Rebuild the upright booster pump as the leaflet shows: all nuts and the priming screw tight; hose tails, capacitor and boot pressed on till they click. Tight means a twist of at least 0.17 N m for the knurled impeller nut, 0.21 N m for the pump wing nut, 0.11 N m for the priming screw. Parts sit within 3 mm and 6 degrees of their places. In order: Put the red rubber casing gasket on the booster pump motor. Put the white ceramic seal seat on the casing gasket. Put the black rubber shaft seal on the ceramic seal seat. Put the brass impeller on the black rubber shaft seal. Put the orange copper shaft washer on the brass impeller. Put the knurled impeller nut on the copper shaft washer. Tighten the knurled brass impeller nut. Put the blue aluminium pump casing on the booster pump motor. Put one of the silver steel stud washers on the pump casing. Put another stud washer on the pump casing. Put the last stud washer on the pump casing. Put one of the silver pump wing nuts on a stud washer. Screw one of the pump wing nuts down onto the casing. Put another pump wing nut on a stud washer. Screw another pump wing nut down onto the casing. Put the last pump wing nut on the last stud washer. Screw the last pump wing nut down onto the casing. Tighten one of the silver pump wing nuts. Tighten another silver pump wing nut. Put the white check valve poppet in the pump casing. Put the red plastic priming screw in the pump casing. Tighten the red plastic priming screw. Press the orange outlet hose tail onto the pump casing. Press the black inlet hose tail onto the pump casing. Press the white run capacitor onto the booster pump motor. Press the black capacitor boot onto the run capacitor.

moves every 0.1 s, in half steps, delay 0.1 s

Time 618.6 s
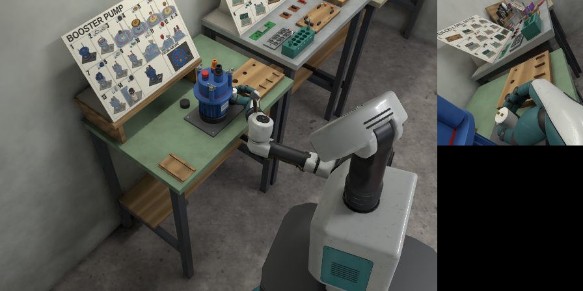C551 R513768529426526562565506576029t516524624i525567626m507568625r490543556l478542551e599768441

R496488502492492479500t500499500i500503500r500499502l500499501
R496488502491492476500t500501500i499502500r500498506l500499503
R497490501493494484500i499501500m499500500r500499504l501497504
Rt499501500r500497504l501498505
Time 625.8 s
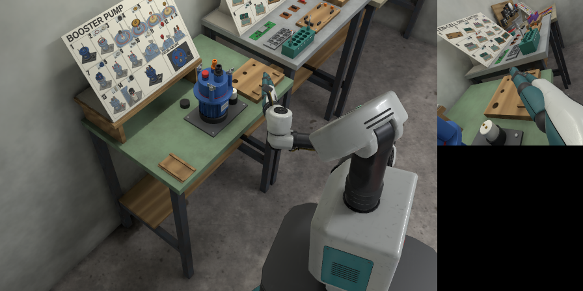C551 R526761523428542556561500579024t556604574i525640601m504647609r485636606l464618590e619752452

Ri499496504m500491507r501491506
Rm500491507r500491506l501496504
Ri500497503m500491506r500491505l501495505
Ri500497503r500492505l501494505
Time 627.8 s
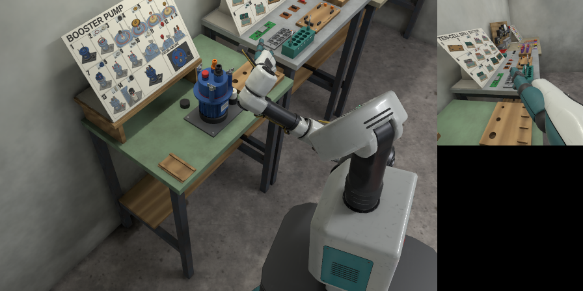C551 R524731529459569560571482568000t556604574i523616620m504618624r486619618l466609599e586756460

R454404498484512462500i500501499
R443406493482508461500
R433408487482506461500i500503499
R425410484481500462500
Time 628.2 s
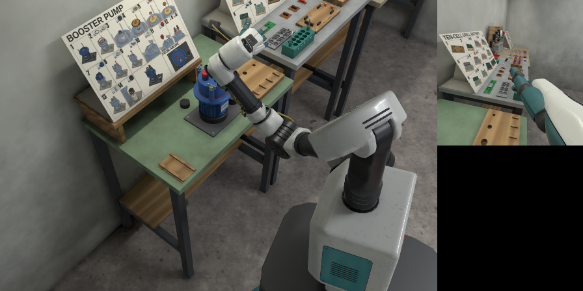C551 R515714528483583553569472566000t556604574i522614621m504617624r486619618l466609599e549747457

R417416479481494462500i500503499
R408424474480488464500
R402446465481484467500
R400482457481478470500
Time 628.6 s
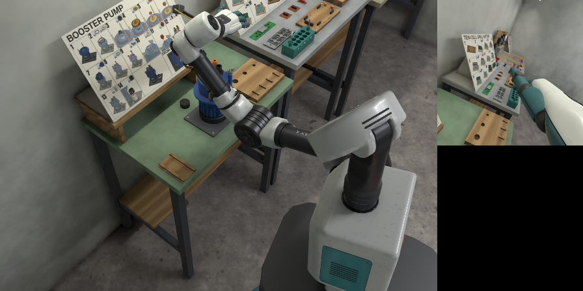C551 R500700524503591541559465573000t556604574i523616620m504617624r486619618l466609599e525726451

R405522453482472472500
R419558452484468476500
R435580453488466478500
R445596452489464479500
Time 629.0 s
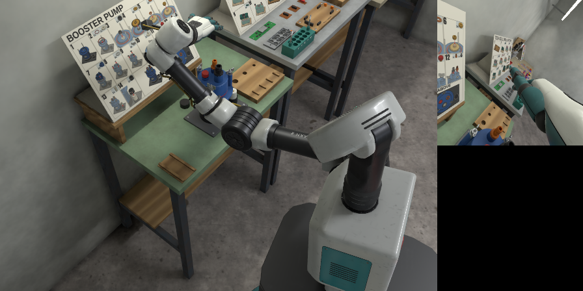C551 R483705515513594532538466586000t556604574i523616620m504617624r486619618l466609599e516718442

R449600452491464480500
R449602452493466481500
R449602452495472485500
R449602452498482492500
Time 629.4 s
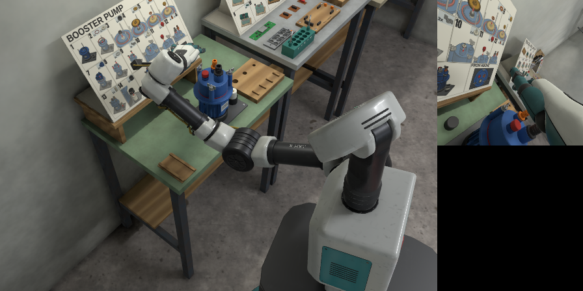C551 R473725507519593530513467594000t556604574i522616620m504617624r486619618l466609599e516730434

R453602454499492497500
R455602458
R461608464500500500500
R469614474
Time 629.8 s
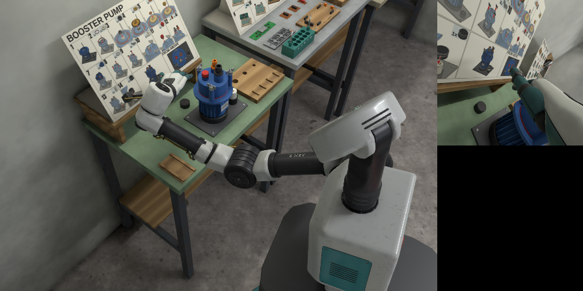C551 R463745499520593531506468594000t556604574i522616620m504617624r486619618l466609599e517738425

R481614486
R494612499
R503598507
R510576511
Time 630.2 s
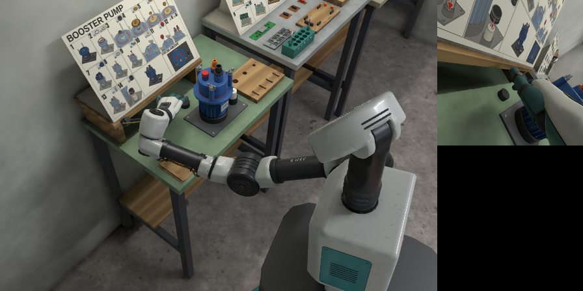C551 R460768497520593530506468594000t556604574i522616620m504617624r486619618l466609599e519743422

R510548511
R509524505
hold
hold
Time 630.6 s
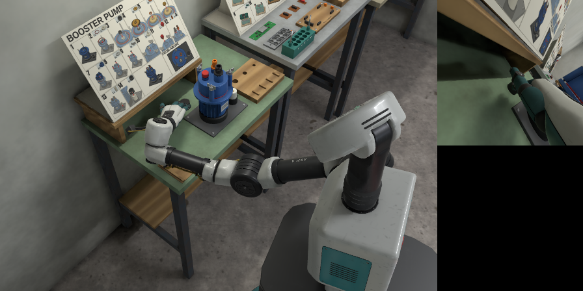C551 R461777499520593531506468594000t556604574i522616620m504617624r486619618l466609599e521746423

hold
R505496515
R511496532
R516494550
R519494556
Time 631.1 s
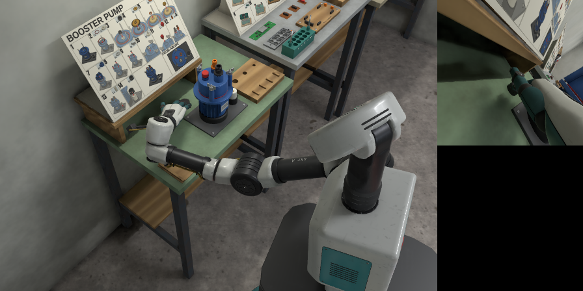C551 R462777501520593531506468594000t556604574i522616620m504617624r486619618l466609599e522745424

R520492559
R519498556
R518506551500500500500
R513516543
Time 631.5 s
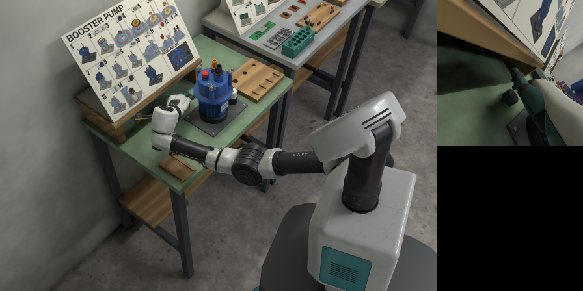C551 R466777513520593530506468594000t555604574i522616620m504617624r486619618l466609599e523743431

R511524528
R505526510
R502516501
hold
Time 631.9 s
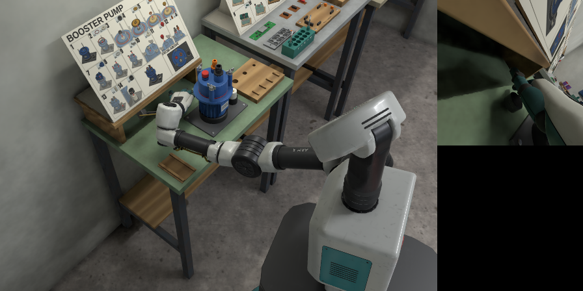C551 R467782519520593530506468595000t555604574i522616620m504617624r486619618l466609599e523740435

hold
hold
R498496485
R493496472
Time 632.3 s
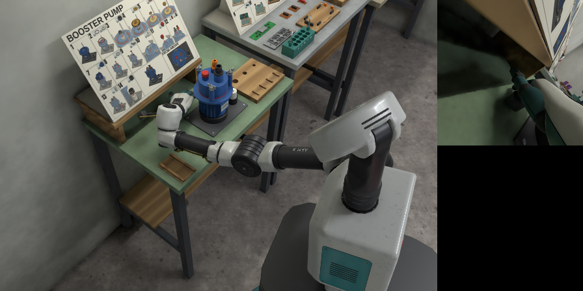C551 R467783519520593530506468595000t555604574i523616620m504617624r486619618l466609599e523740435

R490496463
R491496461
R488496462
R490498463
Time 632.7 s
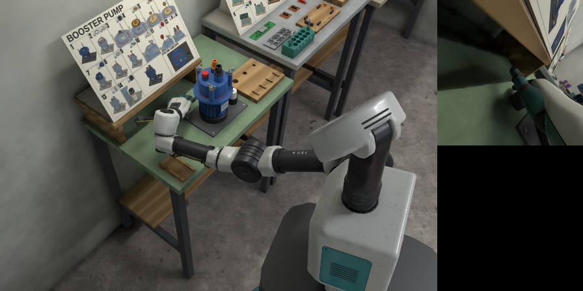C551 R465783513520593530506468595000t555604574i523616620m504617624r486619618l466609599e522742432

R490496463
R490496463
R490496463
R490496463
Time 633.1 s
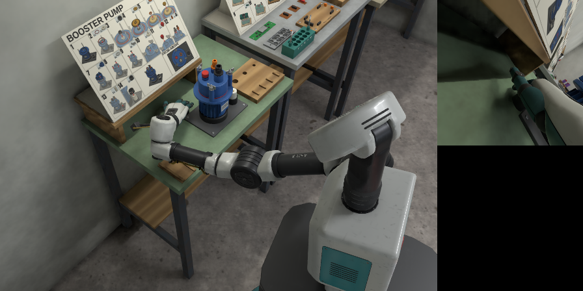C551 R463783507520593530506468595000t555604574i523616620m504617624r486619618l466609599e522743428

R490496463m500498500
R492498467m498494501r501500499
R497500475m497491503r501500499
Rm495490503r502499500
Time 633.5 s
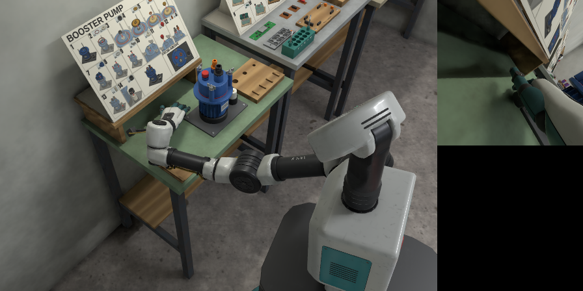C551 R460782501520593531506468594000t555604574i523616620m506622621r486621616l466609599e521744425

Rm494489503r502495502
Rr502492503
Rm496492503r501491504
R507502497498504499500m496492503
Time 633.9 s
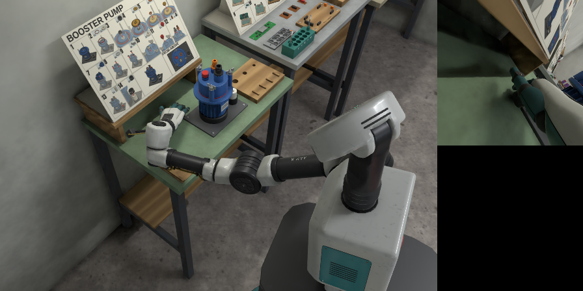C551 R460782501520593531505467594000t555604574i523616620m505622621r487619616l466609599e521744424

R508500502r501495503
R509486505r501495503
R508466502
R508452484494498499500i500504498m498496501r500501500
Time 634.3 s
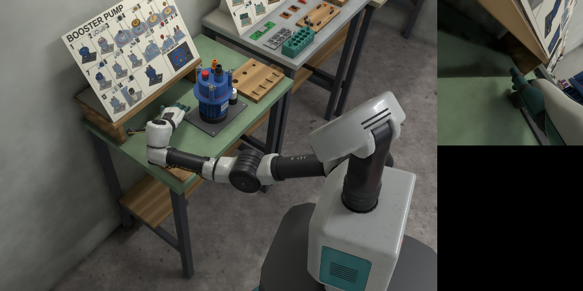C551 R461781501521593530506468595000t555604574i523616620m502616624r487615619l466609599e520744425

R512458453484492492500i500502499r499503498
R512454446473486486500r499504498
R506428471468482483500
R496394502470484484500
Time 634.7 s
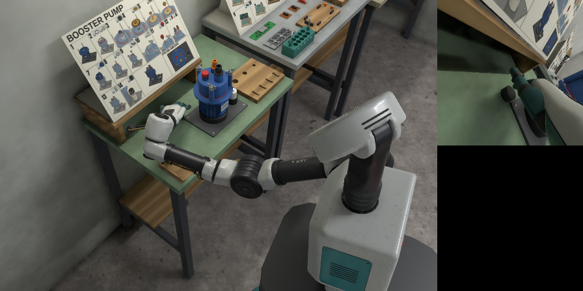C551 R463773494525595520499479598000t555604574i523618619m500613624r486617618l466609599e521746422

R494378522477488488500
R491372525491496495500
R493374526510504504500
R493378524523512512500
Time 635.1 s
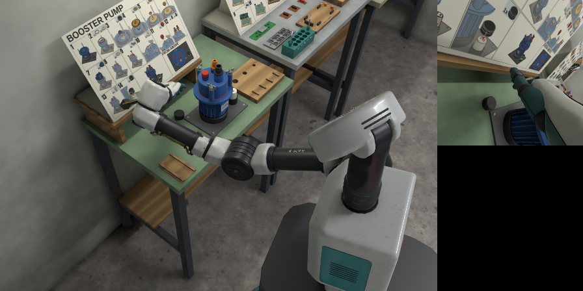C551 R461751498530595511492491599000t555604574i523618619m500613624r486618618l466609599e515733428

R494390525530516516500
R497414524530516516500
R502448520527514514500
R505480510518510509500
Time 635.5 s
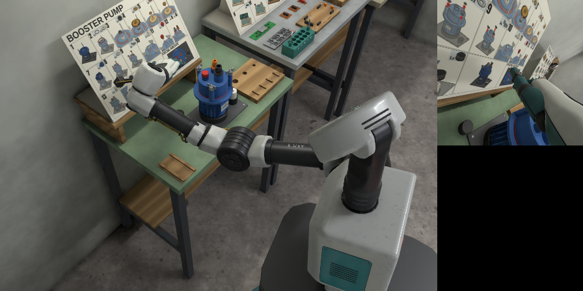C551 R460732504522594525503473596000t555604574i523618619m500613624r486618618l466609599e512725430

hold
R501496498
hold
hold
